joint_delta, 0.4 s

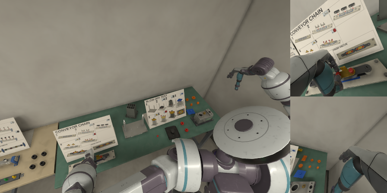R joints 109 57 -52 113 -107 101 -132, 667 -276 1340, 0 0 -100, 100 0 0, 119, tips 21 -14 152, 30 130 154, 6 130 155. L joints 79 131 -111 115 26 -12 80, 163 787 892, 1 0 -100, -78 -63 -1, 2, tips 24 -41 133, 27 -72 135, 9 -56 79. Torso joints 496. Base. Camera -167 371 2012, 68 3 -73, 6 -100 1

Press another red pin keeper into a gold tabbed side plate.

R501498499499499501500500 L510494491494496498500498t502490496i502510495m500500500 B500500500
